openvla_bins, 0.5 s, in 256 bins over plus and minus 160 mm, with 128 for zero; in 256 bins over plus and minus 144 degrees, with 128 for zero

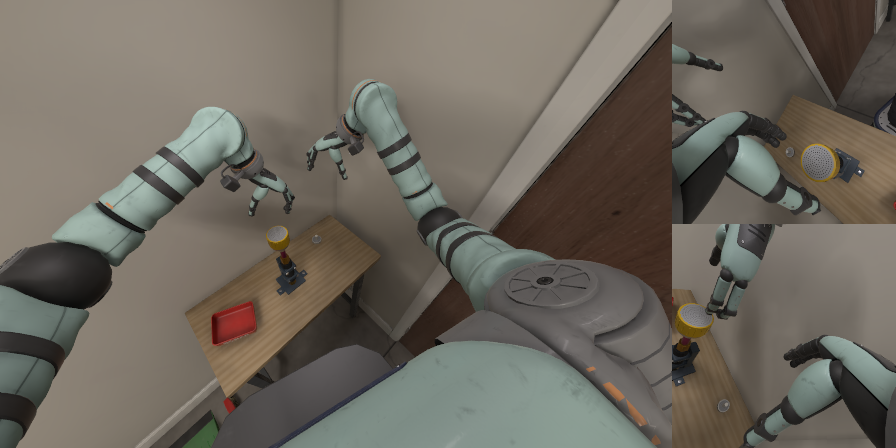R -23 -138 583, 0 65 76, -91 -32 27, 81, tips 13 -10 103, 18 89 104, 3 90 105. L -158 -32 538, -28 72 63, -85 12 -52, 72, tips 13 3 105, 18 -82 105, 3 -82 105. Base. Camera 1527, 0 -65 -76

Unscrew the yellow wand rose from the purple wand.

127 128 127 128 128 128 255 128 128 128 128 128 128 128 128 128 127 129 127 128 128 128 227 128 128 128 128 128 128 128 128 128 127 129 128
